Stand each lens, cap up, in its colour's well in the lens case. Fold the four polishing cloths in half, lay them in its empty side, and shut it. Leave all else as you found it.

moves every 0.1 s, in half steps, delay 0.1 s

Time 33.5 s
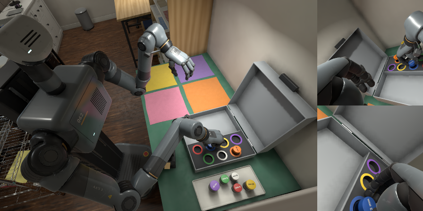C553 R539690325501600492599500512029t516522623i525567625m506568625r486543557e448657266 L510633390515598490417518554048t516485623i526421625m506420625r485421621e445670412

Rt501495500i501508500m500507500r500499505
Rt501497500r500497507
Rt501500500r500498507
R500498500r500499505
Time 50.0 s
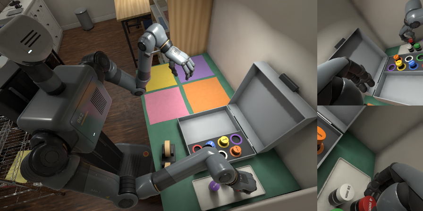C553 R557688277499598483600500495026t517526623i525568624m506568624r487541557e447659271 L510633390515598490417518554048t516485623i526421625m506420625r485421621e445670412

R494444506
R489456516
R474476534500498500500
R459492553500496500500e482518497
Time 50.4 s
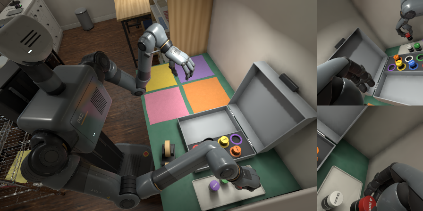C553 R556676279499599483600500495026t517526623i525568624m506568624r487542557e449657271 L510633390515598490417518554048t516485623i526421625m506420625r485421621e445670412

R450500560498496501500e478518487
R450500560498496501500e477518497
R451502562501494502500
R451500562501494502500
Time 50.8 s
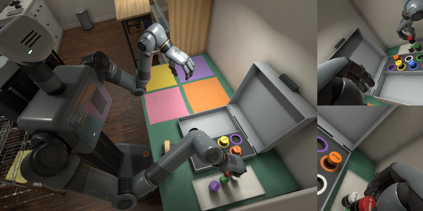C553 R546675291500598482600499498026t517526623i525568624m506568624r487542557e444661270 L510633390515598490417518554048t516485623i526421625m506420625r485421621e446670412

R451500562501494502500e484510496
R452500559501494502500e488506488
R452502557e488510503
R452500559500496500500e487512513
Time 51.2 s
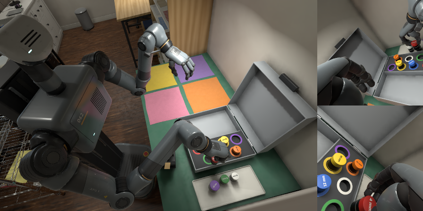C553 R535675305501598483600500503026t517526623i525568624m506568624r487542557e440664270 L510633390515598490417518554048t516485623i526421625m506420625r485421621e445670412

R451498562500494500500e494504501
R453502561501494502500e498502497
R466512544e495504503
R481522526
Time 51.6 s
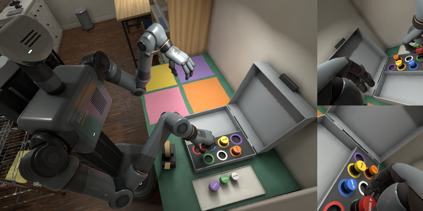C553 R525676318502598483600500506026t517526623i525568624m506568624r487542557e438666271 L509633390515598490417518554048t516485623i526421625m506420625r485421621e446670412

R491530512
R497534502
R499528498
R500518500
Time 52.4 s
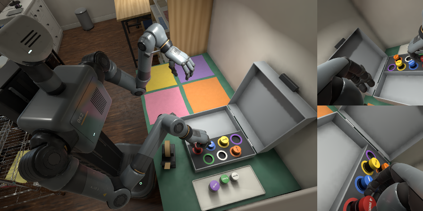C553 R522684322501599483600500507026t517526623i525568624m506568624r487542557e435668272 L510633390515598490417518554048t516485623i526421625m506420625r485421621e445670412

R498512501
R500512500
R500512500t500511497m500495499r500501500
R499514498
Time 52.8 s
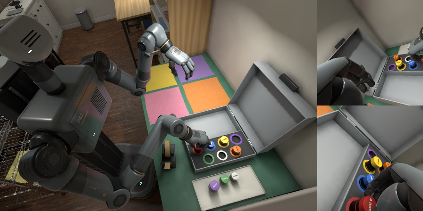C553 R522687322501599483600500507026t517526623i525568624m506568624r487542557e434669271 L510633390515598490417518554048t516485623i526421625m506420625r485421621e445670412

R499514498
R500514500
R500514500
R500512500
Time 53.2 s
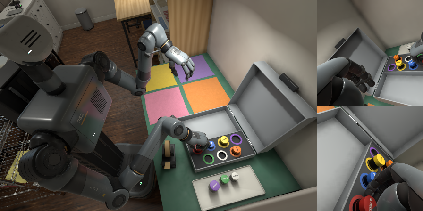C553 R522690322501599483600500507026t516526623i525568624m506569625r486543557e433669271 L510633390515598490417518554048t516485623i526421625m506420625r485421621e445670412

R500508500
hold
hold
hold
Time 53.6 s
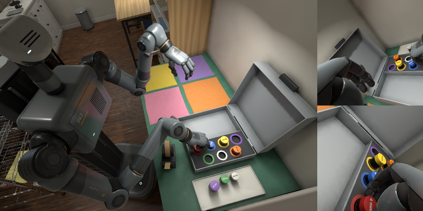C553 R522691322501599483600500507026t516526623i525567624m506569625r486543557e432669271 L509633390515598490418518554048t516485623i526421625m506420625r485421621e445670412

Rt501506499i500498499m500497499
Rt500501500i500501500m500500501
Rt500499500m500501500
Rt500498500i500502500m500502500
Rt500498500i500502500m500502499
Rt500498500i500503500m500503500
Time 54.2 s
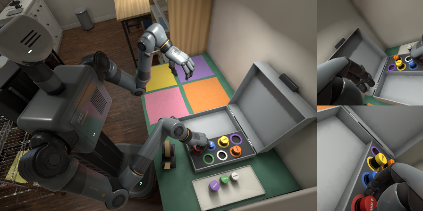C553 R522691322501599483600500507029t515524623i526569624m506570625r486543557e432670271 L510633390515598490417518554048t516485623i526421625m506420625r485421621e445670412

Rt501494500i501506500m500505500r500499504
Rt501495500r500498506
Rr500498507
Rr500499505
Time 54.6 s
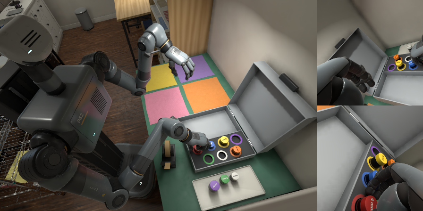C553 R522691322501599483600500507039t516519623i526574624m506575625r487542560e432670271 L510633390515598490417518554048t516485623i526421625m506420625r485421621e446670412

R500496500r500499504
R498490501
R498470501r500500502
R500444500
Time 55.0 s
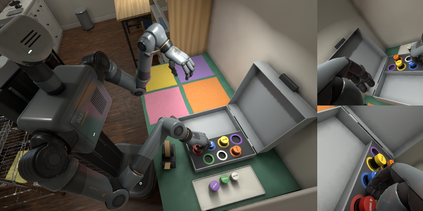C553 R522690322501599483600500507041t516518623i526575624m506576625r487540566e432669271 L510633390515598490417518554048t516485623i526421625m506420625r485421621e446670412

R500446500
R500472500
hold
hold
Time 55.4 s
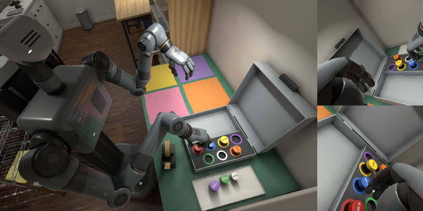C553 R522681322501599483600500507041t516518623i526575624m506576625r487540567e435668272 L510633390515598490417518554048t516485623i526421625m506420625r485421621e445670412

hold
R508490493
R517482485500502500500
R530486472502512499500
R542496461506524499500
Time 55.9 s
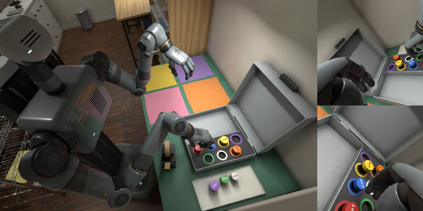C553 R524679319501599483600500505041t516518623i526575624m506576625r487540567e437667272 L509633390515598490417518554048t516485623i526421625m506420625r485421621e445670412

R548498455508530498500
R548498452507530496500e521486499
R547500453507530496500e523482491
R548500455508530498500i500501500m500499499e525480492
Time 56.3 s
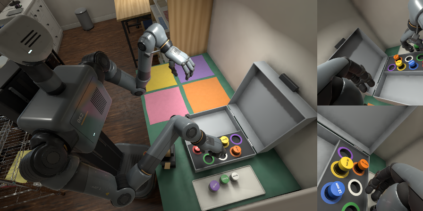C553 R533679311499599488599499485041t516518623i526575624m506576625r487540567e440665273 L510633390515598490417518554048t516485623i526421625m506420625r485421621e445670412

R548500455508530498500i500500501
R548498455505530497500
R548498455505530497500i500499500e526478501
R547500453507530496500e527474495
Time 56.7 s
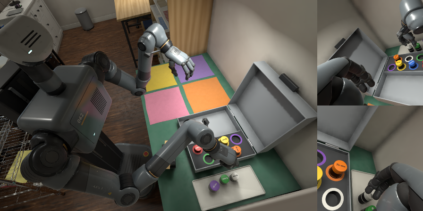C553 R545679300498600494592499460041t516518623i526576625m506575624r487540567e446660273 L510633390515598490417518554048t516485623i526421625m506420625r485421621e446670412

R546500452507530496500m500500501
R542502458508526498500
R530512472503516498500
R517526485
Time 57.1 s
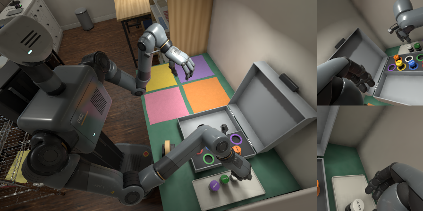C553 R555679290499600500581501442041t516518623i526575624m506575625r487540567e452655273 L510633390515598490417518554048t516485623i526421625m506420625r485421621e446670412

R510532489
R508530490
R504520495
R502506499502500499500
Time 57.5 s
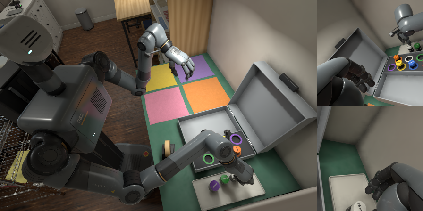C553 R557685288500600500581500441041t516518623i526575624m506575625r487540567e453654274 L509633390515598490417518554048t516485623i526421625m506420625r485421621e446670412

hold
hold
R500510500
R502522499
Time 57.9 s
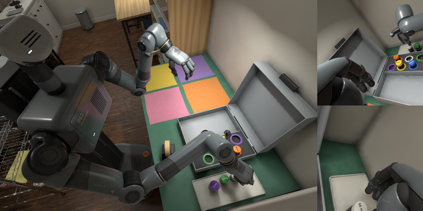C553 R557686288500600500581500441041t516518623i526575624m506575625r487540567e453654274 L510633390515598490417518554048t516485623i526421625m506420625r485421621e446670412

R502528499e501496490
R502528499e501494483
R501524497e501498490
R500516500e499502498
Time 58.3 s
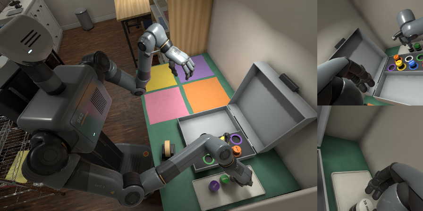C553 R558692288500600500581500441041t516518623i526575624m506575625r487540567e453654272 L510633390515598490417518554048t516485623i526421625m506420625r485421621e445670412

R498508501
R498502501
hold
Rt500502500i500498500m500497499
Rt500508500i499492500m500491499
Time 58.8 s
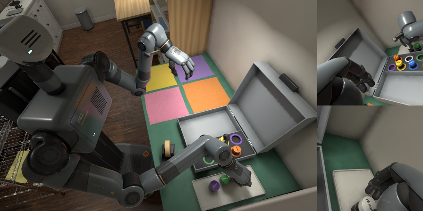C553 R558694288500600500581500441041t516518623i526575624m506575625r487540567e452654272 L510633390515598490417518554048t516485623i526421625m506420625r485421621e446670412

Rt500512500i499489500m500488500
Rt500511500i499490500m500494500
Rt500499500i500495500m500501500
R500500500t501502499i500499499m500498499
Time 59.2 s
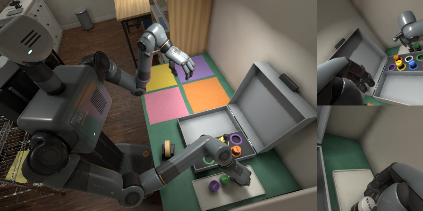C553 R558694288500600500581500441026t516525624i525567625m506567625r487540567e452654272 L510633390515598490417518554048t516485623i526421625m506420625r485421621e446670412

Rt501506498i500498499m500495498r500500498
Rt502509498i500498499r500500497
Rt501507499m500497499
Rt501507499i500497499r500500497
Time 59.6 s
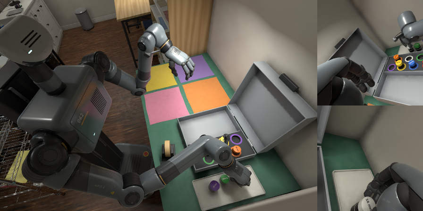C553 R558694288500600500581500441025t517525623i525567625m506566624r487540565e452654272 L510633390515598490417518554048t516485623i526421625m506420625r485421621e446670412

Rr500500497
Rt500509498i500496499m500496499
Rr500500497
R500498500i500495499m500495499
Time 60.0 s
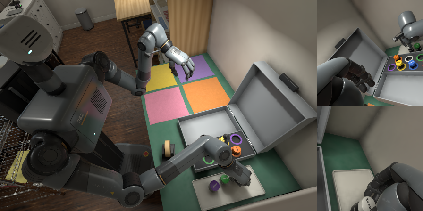C553 R558694288500600500581500441025t517525623i525567624m506566624r487540561e452654272 L510633390515598490417518554048t516485623i526421625m506420625r485421621e446670412

R500490500r500500497
R500480500t501509498r500501497
R500464500
R500452500t501510498
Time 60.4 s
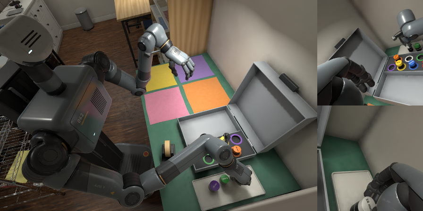C553 R558691288500600500581500441024t516526623i525566624m506566625r487541558e453654272 L510633390515598490417518554048t516485623i526421625m506420625r485421621e446670412

R500450500r500501499
R498454501m500494498
R497456507t501511498i500494499r500501499
R494462518498498501500
